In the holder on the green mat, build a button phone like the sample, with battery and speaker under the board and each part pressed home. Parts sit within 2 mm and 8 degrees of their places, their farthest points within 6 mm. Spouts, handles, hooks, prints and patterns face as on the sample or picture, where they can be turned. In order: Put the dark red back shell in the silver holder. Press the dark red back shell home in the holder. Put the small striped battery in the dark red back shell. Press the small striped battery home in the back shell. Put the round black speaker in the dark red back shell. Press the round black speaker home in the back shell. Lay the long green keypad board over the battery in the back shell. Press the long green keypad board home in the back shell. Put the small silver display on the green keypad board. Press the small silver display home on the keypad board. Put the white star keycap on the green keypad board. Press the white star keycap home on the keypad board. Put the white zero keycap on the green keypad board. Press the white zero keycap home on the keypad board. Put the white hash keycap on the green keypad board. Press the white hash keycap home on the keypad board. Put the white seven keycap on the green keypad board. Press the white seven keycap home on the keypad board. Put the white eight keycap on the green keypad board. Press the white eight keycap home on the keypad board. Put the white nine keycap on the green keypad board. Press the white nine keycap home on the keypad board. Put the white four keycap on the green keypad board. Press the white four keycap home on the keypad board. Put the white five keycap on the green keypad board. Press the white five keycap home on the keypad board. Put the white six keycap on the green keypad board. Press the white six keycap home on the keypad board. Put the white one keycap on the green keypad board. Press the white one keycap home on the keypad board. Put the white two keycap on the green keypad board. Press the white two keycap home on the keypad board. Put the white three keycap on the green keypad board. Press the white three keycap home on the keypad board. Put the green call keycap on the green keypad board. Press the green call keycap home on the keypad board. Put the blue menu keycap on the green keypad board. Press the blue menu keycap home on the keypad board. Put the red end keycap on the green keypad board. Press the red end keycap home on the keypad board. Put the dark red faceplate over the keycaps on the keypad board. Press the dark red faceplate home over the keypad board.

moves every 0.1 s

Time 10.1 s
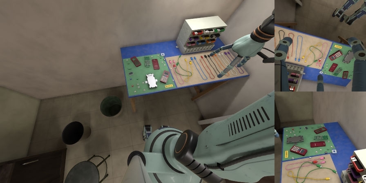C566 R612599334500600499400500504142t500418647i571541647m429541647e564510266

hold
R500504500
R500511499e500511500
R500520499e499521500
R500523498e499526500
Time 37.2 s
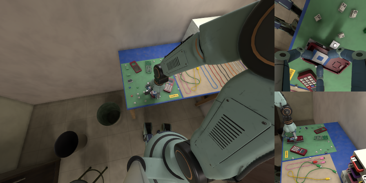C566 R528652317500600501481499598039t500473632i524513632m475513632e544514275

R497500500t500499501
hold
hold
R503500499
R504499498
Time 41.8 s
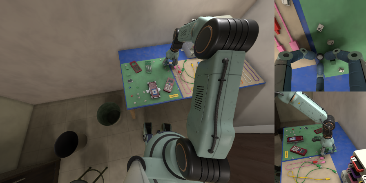C566 R562657384501600499417501555025t500479633i517510632m482510632e557547311

hold
R500501500
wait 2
Rt500505500i496498500m504498500
hold
Rt500505500i496498500m504498500
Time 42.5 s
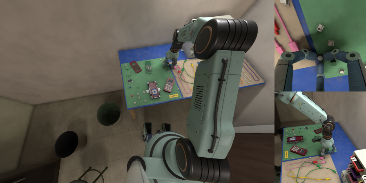C566 R562658384501600499417501555018t500483633i514508632m485509633e557547311

Rt500504500i496498500m504498500
Rt500504500i496498500m504498500
Rt500504500i496498500m504497500
Rt500500499i499499499m502499499
Rt500502497i496497496m504497496
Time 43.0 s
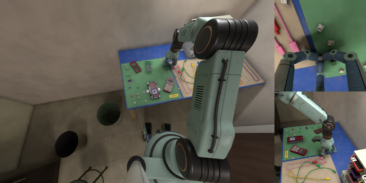C566 R562657384501600499417501555013t500486633i512507633m487507633e557547311

Ri495497496m505497496
Rt500503498m504498497
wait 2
R499493499
R496486495
R487483481
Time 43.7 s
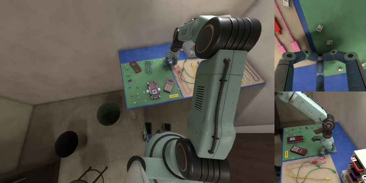C566 R562656383501600499417501555013t500485632i512507633m487507633e556545310

R476486465
R468490455
R464494450
R464496449
R465497449
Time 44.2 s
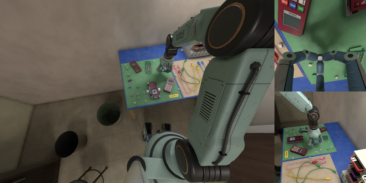C566 R547650362501600500417500555013t500485632i512507633m487507633e549528295

R464498448
R465498451
R469499456
R476500465
R485503478499501501500
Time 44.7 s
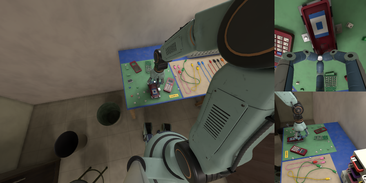C566 R528649334501600500417501555013t500485632i512507633m487507633e543518282

R492505489
R496504496
hold
R500500500
hold
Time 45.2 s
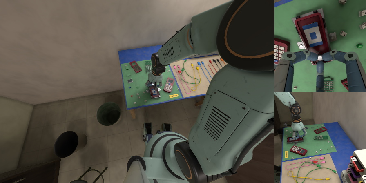C566 R526650331500600500417500556013t500485632i512507633m487507633e542518281

R501500500
R501502500
R501504499
R501505499
R501504500
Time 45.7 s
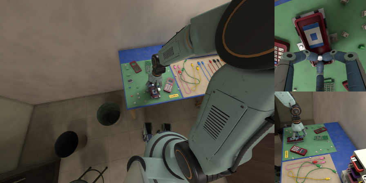C566 R526652331500600500417500556013t500485632i512507633m487507633e542518282

hold
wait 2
Rt500502499i498498498m502499499
Rt500501500i499500500m501500500
Rt500498500i502501500m498501500
Rt500497500
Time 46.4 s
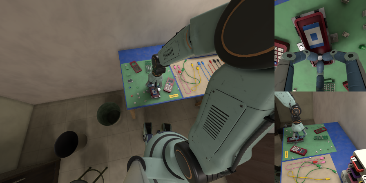C566 R526652331500600499417500556014t500485633i513507633m487508633e542519283

Ri503501500m498501500
Ri502501500
R500500499501500501500
R500500499503500504500
R500500500504500504500
R500500501502500502500
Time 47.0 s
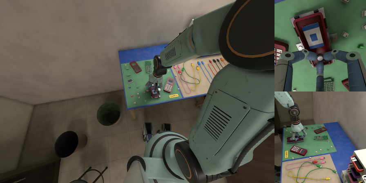C566 R526652331496600503417495556018t500483633i515508633m485508633e543518281

R498500502
R495500503
R495500503
hold
R500500500501500501500t500503499
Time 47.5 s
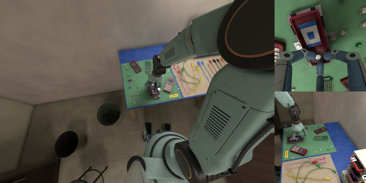C566 R525652332496600503417495556020t500480634i515508633m485508633e543518282

R502498499502500502500
R500496500502500503500
R494494504502500504500t500503499
R491496506t500502499
R491501506t500499500
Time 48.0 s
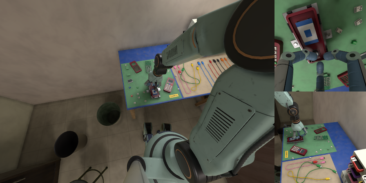C566 R524650333491599506418489556018t500484632i515508633m485508633e544517280

R494506504t500499500
R498510501
R501509500
R501505499t500498502
R501500499500500501500t500496504m499500500
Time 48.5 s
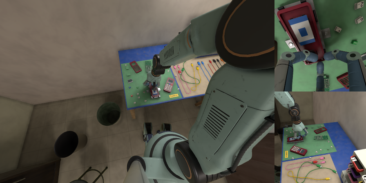C566 R522652334491599506418489556017t500486630i515509632m486508632e543519283

R501493499
R501487499t500496504
R501485499t500499501
R500489500
R500495500t500501499
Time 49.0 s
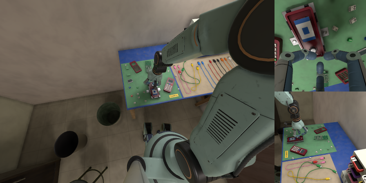C566 R522647334490599506418488556020t500482634i515509632m485508632e544516278

hold
hold
hold
R505503501499500498500t500501500i499500500m501500500
R510507502498500497500
R511508503498500497500
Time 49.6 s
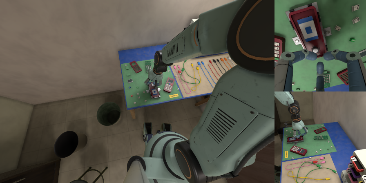C566 R524648334492600505417491556018t500483633i515509632m485509632e544517279

R510507502498500497500
R506507501
R501508500
R500506500
R499504500
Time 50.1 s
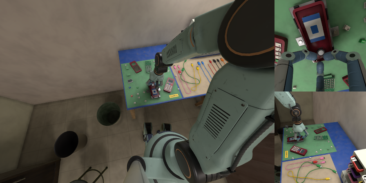C566 R527651335495600503417494556018t500483633i515509632m486508632e544519283

R498502500
R496501499
R495501499
R495501499
hold
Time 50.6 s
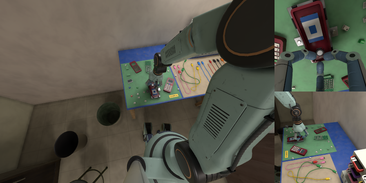C566 R526652334495600503417494556019t500481634i515509632m486508632e543519283

hold
R499501499t500503498
R502498500t500504498
R502490500t500504498
R501483500t500503499
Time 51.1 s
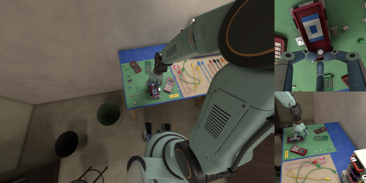C566 R527651334495600503417494556018t500483632i515509632m486508632e544518281

R500488500t500500501
R500496500t500499501
hold
Rt500499500
hold
R500503500
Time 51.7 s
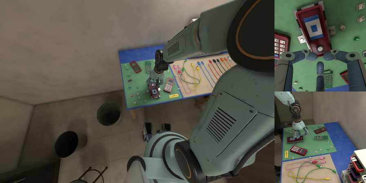C566 R527647334495600503417494556018t500483633i515509632m486508632e544517279

R501506500
R501507500
R501506500
R501507500
R500508500
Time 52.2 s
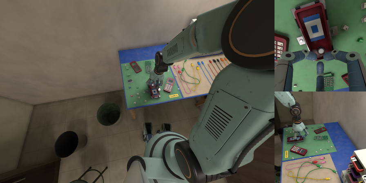C566 R527650335495600503417494556018t500483633i515509632m486508632e544518282

R500506500
R500503500
R498502500
R496501500
R495501499
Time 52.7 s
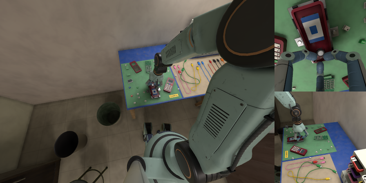C566 R526652334495600503417494556018t500483633i515509632m486508632e543519283

R496500499
R496501499
R497501499t500503499
R501500500
R503498501t500505498
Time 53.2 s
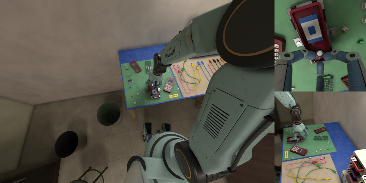C566 R526652334495600503417494555019t500480634i515509632m486508632e543519283

R503490501
R501483500
R500487499t500499500
hold
hold
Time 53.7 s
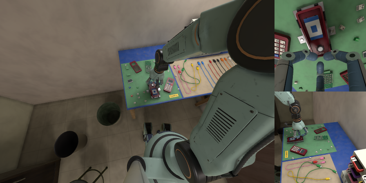C566 R527647334495600503417494556017t500484632i515509632m486508632e544516279

hold
R497502500501500501500
R493504499502500503500
R493505498502500503500
R495505498502500503500
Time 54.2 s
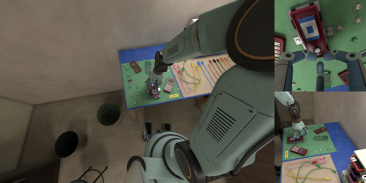C566 R524648334492600505417491556017t500483632i515509632m486508632e544517279

R497506499
R499508500
R499510500
R500510500
Rt500499501
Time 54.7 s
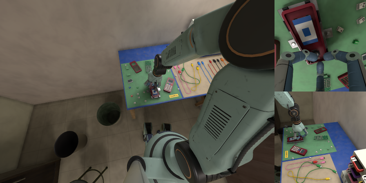C566 R523652334490599506418489555016t500485630i515509632m486509632e543518282

R500502500t500498503
R500496500m499500501
R500490500t500497504
R500486500t500498502
R500486500t500499500
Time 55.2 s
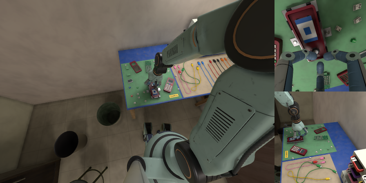C566 R524648334490599506418489556018t500482634i515509632m485509633e544517279

R500492500t500500499
Rt500501499
hold
R500500500
R500499500t500494500i505503500m495503500
R500495501500501500500t500484501i516509503m485509503
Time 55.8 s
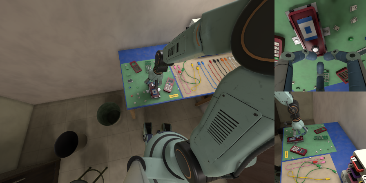C566 R524646334490599506418489556020t500482633i515509632m484509633e544516278

R500492505500503499500t500482507i520511510m481511510
R499493514498510497500t500484509
R497496525496517496500
R496500534494523495500t500494504
R497502539493527494500t500498501
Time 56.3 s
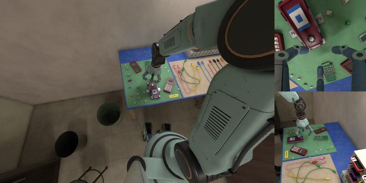C566 R523644344497600502433497574064t500460643i535520642m466520643e542519283

R497503542492530494500t500498500
R497503542492530495500t500501499
R498504540492528496500t500501500
R498504536493525498500
R498504530494521499500
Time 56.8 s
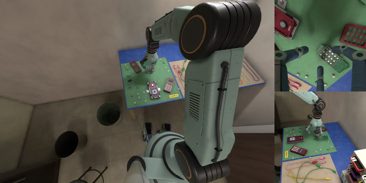C566 R522645363504599487476513596064t500460643i535520642m466520643e538537302

R499504523495516499500
R500505514497510500500
R500505507499505500500
R500503502
hold
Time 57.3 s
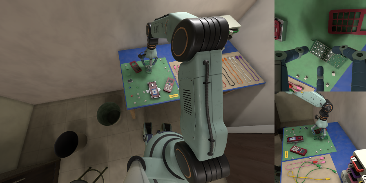C566 R521648372501598480497520598064t500460643i535520642m466520643e538545309

hold
hold
R500505501
R500510501
R500510500
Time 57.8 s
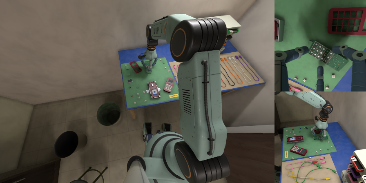C566 R521651372501598480497520598064t500460643i535520642m466520643e537546310

R500506500
R500503500
hold
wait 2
Ri494497503m506496503
hold
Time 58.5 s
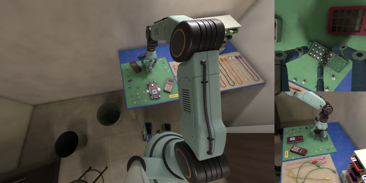C566 R521652372501598480497520598063t500460643i534520643m466520644e537547310

Ri494497503
Ri494497502m505497502
hold
hold
Ri498498500m502499500
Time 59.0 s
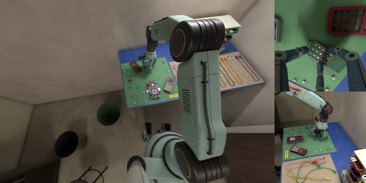C566 R521652372501598480497520598053t500460643i527516647m473515647e537547310

Ri497498500m503499499
Rm504499499
Ri496498499m504499498
Rm505500498
Ri495500498
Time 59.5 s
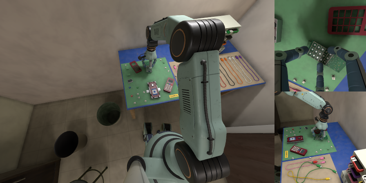C566 R521652372501598480497520598051t500460643i527514647m473515646e537547310

R500499499
R500495495
R501490489500499500500
R504488472500497500500
R506490454500496500500
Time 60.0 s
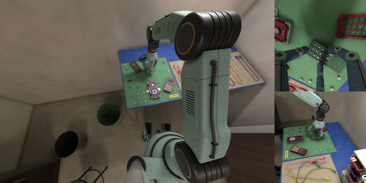C566 R522648363502598481494520598052t500460643i527515647m473515646e538541306

R508491443500495500500
R508492438499495500500
R508493437499495500500
R508494439499495500500
R508495446499495500500
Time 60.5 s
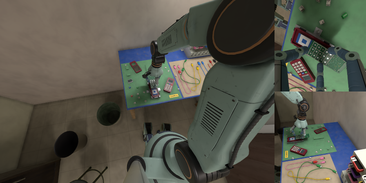C566 R527644330503598481485519597052t500460643i527515647m473515646e542521286

R506497456499496499500
R504501472499497499500
R502504485
R501503494
R500501499
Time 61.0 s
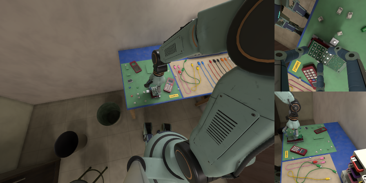C566 R529645319505598481481520596052t500460643i527515647m473515646e543516278

hold
R500500500
hold
R500502500497501500500
R500504501495503500500
R499505501
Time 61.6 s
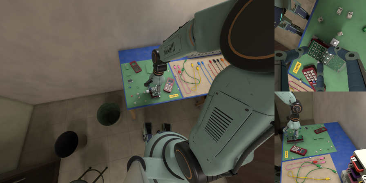C566 R529645319504597477483524596052t500460643i527515647m473515646e543517281

R499505500
R500503500
Ri499501500m502500500
R501501501m503500501
R502501500i497501501
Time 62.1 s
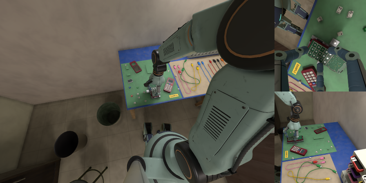C566 R529647319504597476484524596052t500460643i527515647m474515647e543518282

R501501500i496502501m504500501
R499501499i495502500
R499502499i494502499m503501499
hold
R500502500i500500499m500500499
Rm500501498
